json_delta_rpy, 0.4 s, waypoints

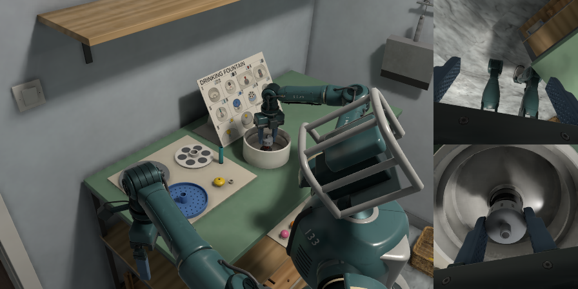R 240 -612 77, 1 0 -100, -90 -44 -1, 45. L 471 142 269, 0 0 -100, 0 -100 0, 110. Base. Camera 244 676 964, 12 -80 -58, -99 -15 0

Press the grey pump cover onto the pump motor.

{"right": {"position": {"x": 0.1, "y": 0.9, "z": -22.2}, "rotation": {"roll": -1.1, "pitch": 0.3, "yaw": 0.0}, "grip": 0.31}, "left": {"position": {"x": 0.0, "y": -0.1, "z": 0.0}}, "base": {"forward": -0.2, "left": -0.1, "turn_left": 0.0}}
